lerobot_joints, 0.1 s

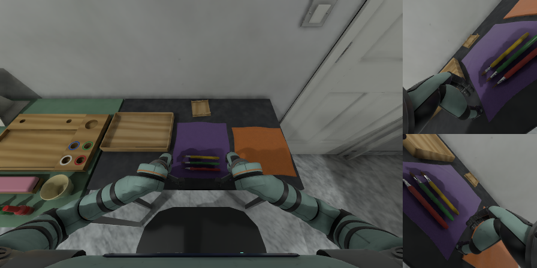R joints 17 32 -50 133 35 -116 100, 336 -111 832, 0 0 -100, 100 1 0, 39, tips 13 14 105, 18 65 106, 3 65 105. L joints 18 35 -51 134 37 -118 105, 334 127 828, 0 1 -100, -100 -5 0, 32, tips 13 -17 104, 18 -62 106, 4 -61 105. Torso joints 270. Base. Head 0 50. Camera 118 0 1385, 56 0 -83, 0 -100 0
{"right_j1.pos": 17.0, "right_j2.pos": 32.2, "right_j3.pos": -49.9, "right_j4.pos": 133.2, "right_j5.pos": 35.5, "right_j6.pos": -116.4, "right_j7.pos": 99.5, "right_grip.pos": 48, "right_thumb_x.pos": 12.8, "right_thumb_y.pos": 13.6, "right_thumb_z.pos": 104.7, "right_index_x.pos": 17.6, "right_index_y.pos": 64.9, "right_index_z.pos": 105.6, "right_middle_x.pos": 3.5, "right_middle_y.pos": 64.9, "right_middle_z.pos": 105.3, "left_j1.pos": 17.5, "left_j2.pos": 35.3, "left_j3.pos": -51.1, "left_j4.pos": 133.9, "left_j5.pos": 36.8, "left_j6.pos": -117.7, "left_j7.pos": 105.1, "left_grip.pos": 40, "left_thumb_x.pos": 12.6, "left_thumb_y.pos": -17.0, "left_thumb_z.pos": 104.1, "left_index_x.pos": 18.0, "left_index_y.pos": -61.9, "left_index_z.pos": 105.6, "left_middle_x.pos": 3.7, "left_middle_y.pos": -61.3, "left_middle_z.pos": 105.3, "t1.pos": 269.6, "forward.pos": 0.0, "left.pos": 0.0, "turn_left.pos": 0.0, "pan.pos": -0.1, "tilt.pos": 50.1}

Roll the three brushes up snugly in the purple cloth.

{"right_j1.pos": 16.1, "right_j2.pos": 30.2, "right_j3.pos": -50.6, "right_j4.pos": 132.5, "right_j5.pos": 34.4, "right_j6.pos": -118.3, "right_j7.pos": 101.0, "right_grip.pos": 42, "right_thumb_x.pos": 12.8, "right_thumb_y.pos": 16.6, "right_thumb_z.pos": 104.7, "right_index_x.pos": 17.6, "right_index_y.pos": 62.5, "right_index_z.pos": 105.6, "right_middle_x.pos": 3.5, "right_middle_y.pos": 61.9, "right_middle_z.pos": 105.3, "left_j1.pos": 19.6, "left_j2.pos": 35.5, "left_j3.pos": -52.9, "left_j4.pos": 132.9, "left_j5.pos": 36.6, "left_j6.pos": -114.1, "left_j7.pos": 102.3, "left_grip.pos": 39, "left_thumb_x.pos": 12.7, "left_thumb_y.pos": -16.7, "left_thumb_z.pos": 104.1, "left_index_x.pos": 18.0, "left_index_y.pos": -61.2, "left_index_z.pos": 104.8, "left_middle_x.pos": 3.7, "left_middle_y.pos": -61.2, "left_middle_z.pos": 105.2, "t1.pos": 269.1, "forward.pos": 0.0, "left.pos": 0.1, "turn_left.pos": 0.0, "pan.pos": -0.1, "tilt.pos": 50.1}
